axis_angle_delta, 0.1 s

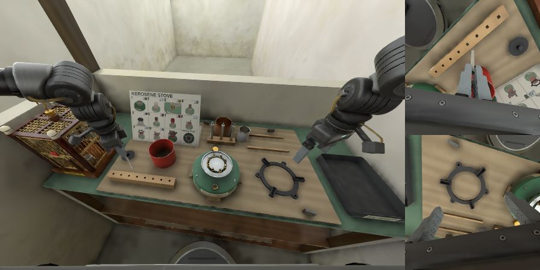R 400 -360 293, 1 0 -100, -34 94 -1, 110. L 461 316 224, 0 0 -100, 87 49 0, 6. Base. Head 0 45. Camera 132 0 651, 70 0 -71, 0 -100 0

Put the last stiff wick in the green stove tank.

right position: 0.0 0.0 0.0; rotation: 0.96 -0.29 -0.03 0.1
left position: 0.0 -7.2 1.1; rotation: -0.99 0.09 -0.08 0.4; gripper: 0.0
base: 0.0 0.0 0.0
